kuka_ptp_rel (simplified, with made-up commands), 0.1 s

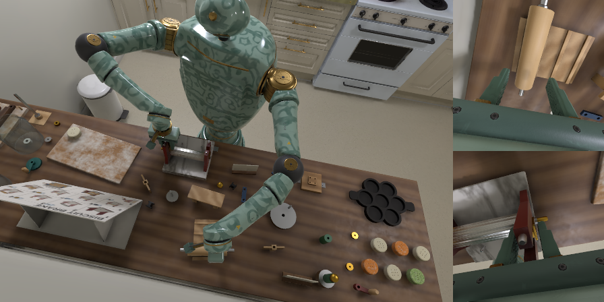R joints 116 18 -121 118 116 -70 91, 370 -59 100, -1 1 -100, 35 -93 -1, 30. L joints 92 36 -95 59 121 -99 -6, 604 322 89, -1 0 -100, -86 -52 1, 59. Torso joints 341. Base. Camera 728 361 1014, -45 -19 -87, -51 85 8

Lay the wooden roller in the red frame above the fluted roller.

R: PTP_REL {A1 0.73, A2 0.18, A3 0.36, A4 0.12, A5 1.06, A6 -0.41, A7 -0.26}
L: PTP_REL {A1 -0.65, A2 -0.41, A3 0.20, A4 -0.60, A5 -0.58, A6 0.84, A7 -0.54}
